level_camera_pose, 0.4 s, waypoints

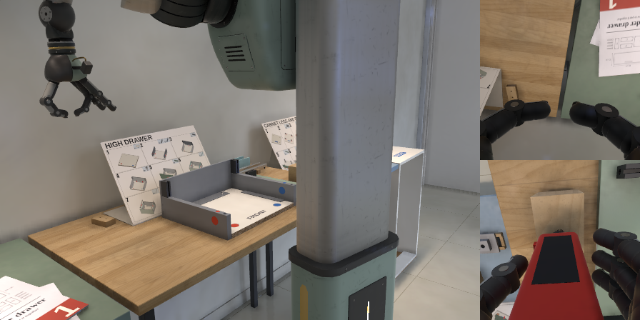R 315 373 1618, -1 100 0, -66 0 -75, 63, tips 0 -41 145, 23 40 146, 0 39 147, -23 40 146. L -414 120 981, 0 100 1, -62 1 -79, 16, tips 0 18 129, 23 -103 129, 0 -16 130, -23 -103 129. Base. Camera 521, -1 24 97, 100 4 0
R579593655499600500434500425063t500500500i500500500m500500500r500500500 L396530495500600501438501421016t500500500i500500500m500500500r500500500 B500500500

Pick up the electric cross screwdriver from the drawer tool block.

R579593655499600500434500425059t500504500i500496500m500496500r500497500 L396530495500600501438501421017t500501500
